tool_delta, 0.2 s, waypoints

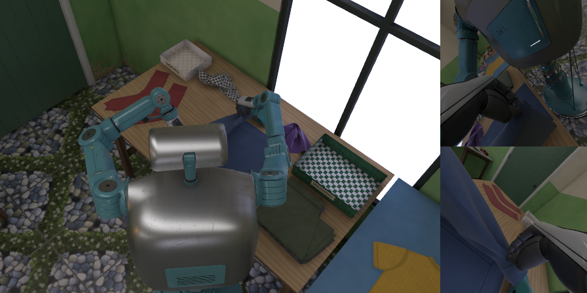R 144 1405 1178, -6 100 7, -73 -9 68, 0, tips 16 43 122, 20 57 125, 5 58 124. L -122 1274 898, 0 100 0, -75 0 66, 0, tips 17 -44 123, 22 -58 125, 4 -52 123. Base. Camera 1538, 2 82 58, 100 -3 0

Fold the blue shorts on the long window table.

R500500500500500500500t505531483i500476488m500490494 L500501499500500500501t504468481i497526487m501508496 B500500500
